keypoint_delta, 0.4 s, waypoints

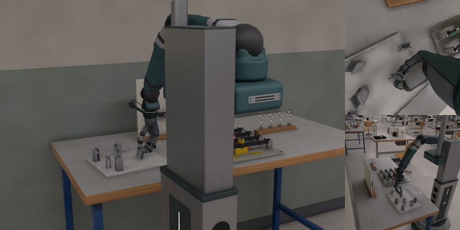R -131 547 1705, -41 80 -44, 54 60 58, 20, tips 15 23 124, 21 56 126, 4 61 125. Base. Camera 593, 0 23 97, 100 1 0

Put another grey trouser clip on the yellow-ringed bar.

R500495500511512512489488489t502523495i499486494m500491498 B500500500
